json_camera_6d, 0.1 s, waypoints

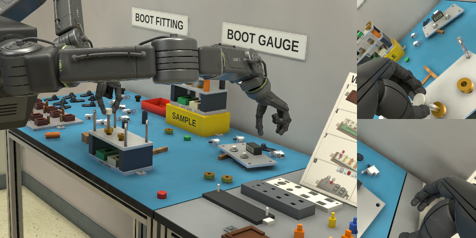R 236 30 1529, -3 96 27, 92 -7 38, 42, tips 13 12 104, 20 66 106, 5 67 106, -8 34 55, -18 33 50. L -184 -26 1584, -1 97 26, -82 14 -56, 13, tips 12 -25 104, 19 -50 105, 4 -50 105, -9 -36 47, -18 -35 43. Base. Camera 549, 4 -96 -27
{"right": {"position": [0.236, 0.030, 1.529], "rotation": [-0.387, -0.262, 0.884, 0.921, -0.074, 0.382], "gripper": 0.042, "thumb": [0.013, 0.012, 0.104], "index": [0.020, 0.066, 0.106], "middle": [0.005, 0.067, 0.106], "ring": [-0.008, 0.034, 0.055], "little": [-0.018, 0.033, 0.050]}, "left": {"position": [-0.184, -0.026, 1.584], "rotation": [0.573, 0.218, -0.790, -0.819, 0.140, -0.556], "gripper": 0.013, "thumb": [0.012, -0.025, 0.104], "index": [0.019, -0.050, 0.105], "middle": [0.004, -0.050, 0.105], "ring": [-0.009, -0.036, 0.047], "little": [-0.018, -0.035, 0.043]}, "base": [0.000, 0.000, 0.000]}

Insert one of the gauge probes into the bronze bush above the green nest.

{"right": {"position": [0.236, 0.030, 1.529], "rotation": [-0.387, -0.260, 0.884, 0.921, -0.074, 0.382], "gripper": 0.042, "thumb": [0.013, 0.012, 0.104], "index": [0.020, 0.067, 0.106], "middle": [0.005, 0.067, 0.105], "ring": [-0.009, 0.034, 0.055], "little": [-0.018, 0.033, 0.049]}, "left": {"position": [-0.185, -0.024, 1.584], "rotation": [0.573, 0.221, -0.789, -0.820, 0.140, -0.556], "gripper": 0.001, "thumb": [0.015, -0.045, 0.097], "index": [0.018, -0.038, 0.101], "middle": [0.004, -0.039, 0.100], "ring": [-0.009, -0.036, 0.047], "little": [-0.018, -0.034, 0.044]}, "base": [0.000, 0.000, 0.000]}
